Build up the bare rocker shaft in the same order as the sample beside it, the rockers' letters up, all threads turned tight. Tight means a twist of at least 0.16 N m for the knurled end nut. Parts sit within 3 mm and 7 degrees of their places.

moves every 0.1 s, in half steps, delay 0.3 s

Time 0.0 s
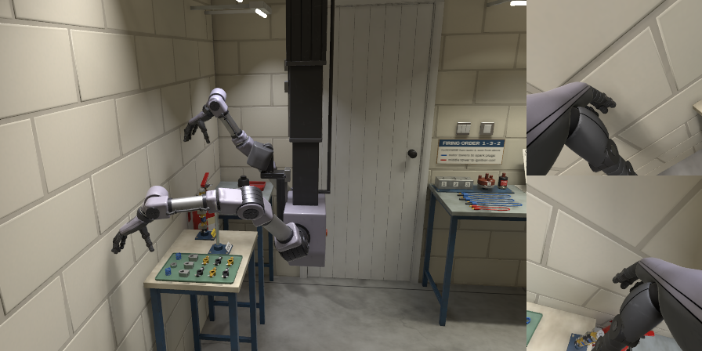C516 R420598716497600499408497540096t515488623i526605624m505606625r484606622l460602603e491616710 L381669585500600500599500487096t515512623i526395624m505394625r484394622l460398603e484624572

hold
R500498500 L500498500
R500490500e500490500 L500490500e500490500
R500478500e500478500 L500478500e500478500
R498466501e500466500 L500466500e500466500
R498458501e500460500 L500458500e500460500
R498450501e500454500 L500450500e501454502
R500442500e503454501 L500446500e499454503
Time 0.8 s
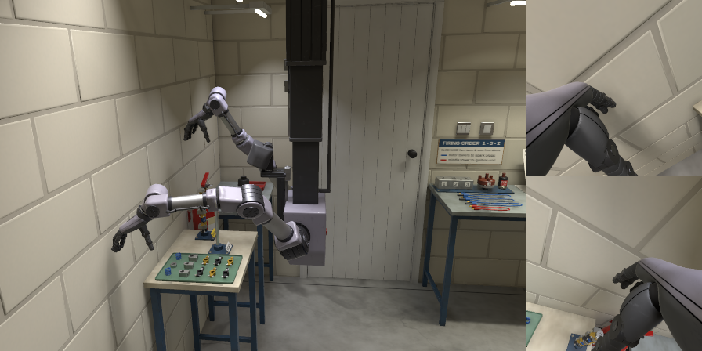C516 R421596716497600499408497540096t515488623i526605624m505606625r484606622l460602603e491614710 L381667585500600500599500487096t515512623i526395624m505394625r484394622l460398603e484622573

R500444500e503454501 L500446500e499454503
R497450499e502454499 L500454500e500456500
R496452499e500456500 L500456500e500456500
R497450499e500454500 L500454500e500456500
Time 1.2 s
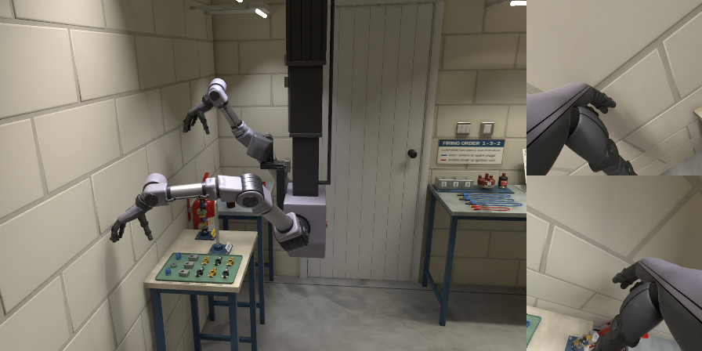C516 R421586717495600499408496540096t515488623i526605624m505606625r484606622l460602603e492605710 L381656585500600500599500487096t515512623i526395624m505394625r484394622l460398603e484612573

R498450501e500454500 L500452500e500454500
R497452499e500456500 L500456500e500456500
R497450499e502454499 L500454500e500456500
R497450499e502454499 L500452500e500454500
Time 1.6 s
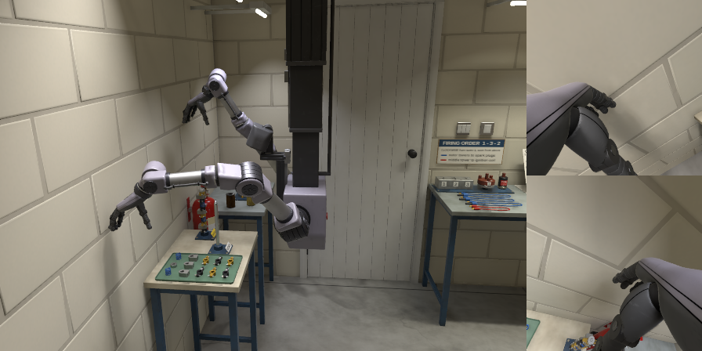C516 R421576717495600499408496540096t515488623i526605624m505606625r484606622l460602603e492595710 L381646585500600500599500487096t515512623i526395624m505394625r484394622l460398603e484602573

R498452501e500456500 L500454500e500456500
R498450501e500456500 L500454500e500456500
R498450501e500456500 L500454500e500456500
R497450499e500454500 L500454500e500454500
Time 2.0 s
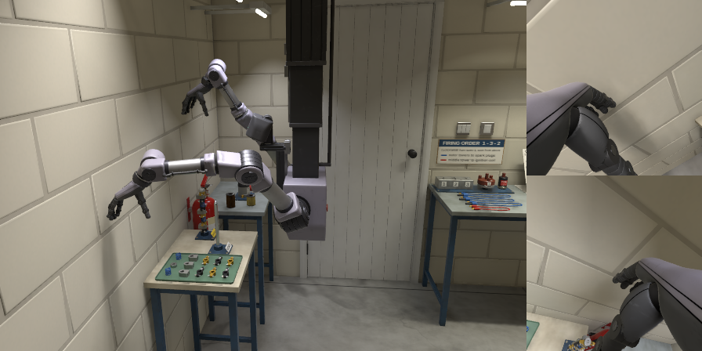C516 R421566716495600499408496540096t515488623i526605624m505606625r484606622l460602603e492585710 L381636585500600500599500487096t515512623i526395624m505394625r484394622l460398603e484592573

R497452499e500456500 L500456500e500456500
R497450499e502454499 L500454500e500454500
R498452501e500454500 L500456500e500456500
R498458501e498456501 L500462500e499456498
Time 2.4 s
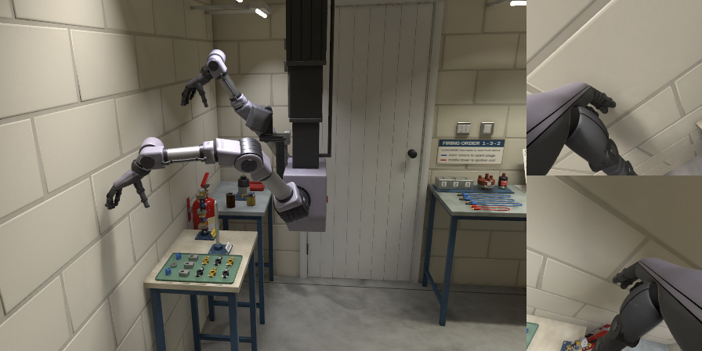C516 R421556717495600499408496540096t515488623i526605624m505606625r484606622l460602603e492575710 L381626585500600500599500487096t515512623i526395624m505394625r484394622l460398603e484582573

R498468501e497462499 L500470500e499462498
R497480499e500474500 L500480500e499476498
R499490498
R502498499
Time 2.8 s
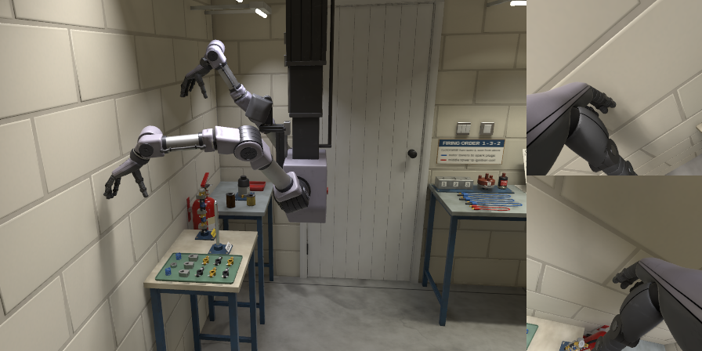C516 R421546717496600499408497540096t515488623i526605624m505606625r484606622l460602603e491565710 L381617585500600500599500487096t515512623i526395624m505394625r484394622l460398603e484572573

L500498500
hold
hold
R500498500
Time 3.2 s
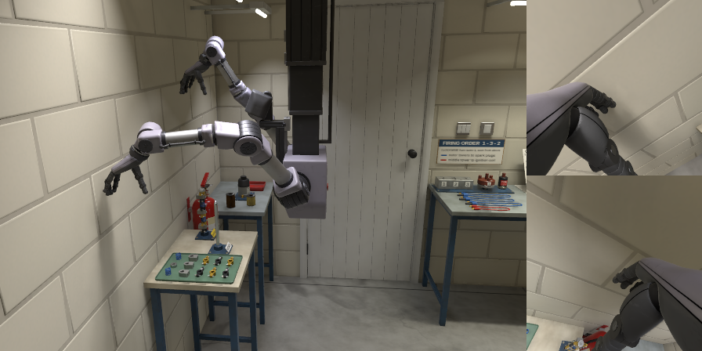C516 R420544716496600499408497540096t515488623i526605624m505606625r484606622l460602603e491562710 L381615585500600500599500487096t515512623i526395624m505394625r484394622l460398603e484569572

R500494500 L500494500
R500486500e500484500 L500486500e500486500
R500474500e500474500 L500476500e500474500
R500464500e500464500 L500466500e500464500
R500456500e500458500 L500456500e500458500
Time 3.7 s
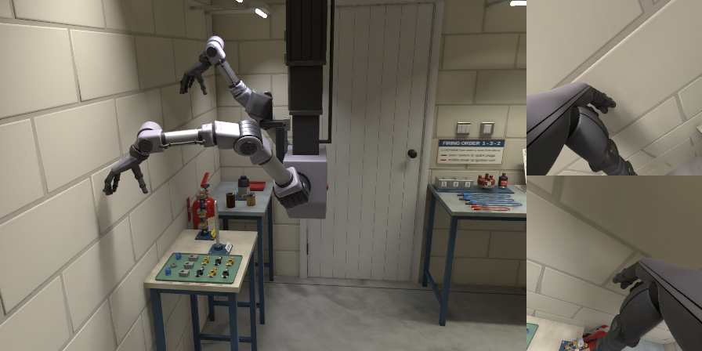C516 R420543716496600499408497540096t515488623i526605624m505606625r484606622l460602603e491561710 L381614585500600500599500487096t515512623i526395624m505394625r484394622l460398603e484569572

R498448501e503456501 L500448500e501454502
R498442501e503452501 L500442500e499452504
R498444501e503454501 L500446500e499454503
R499450498e502456499 L500454500e500456500
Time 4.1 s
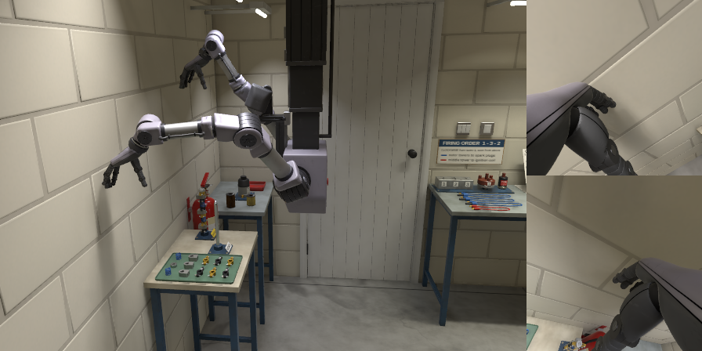C516 R421537716496600499408497540096t515488623i526605624m505606625r484606622l460602603e491554710 L381607585500600500599500487096t515512623i526395624m505394625r484394622l460398603e484562572

R497448499e502454499 L500452500e500454500
R497452499e500456500 L500454500e500456500
R498452501e500456500 L500456500e500456500
R498452501e500454500 L500456500e500456500
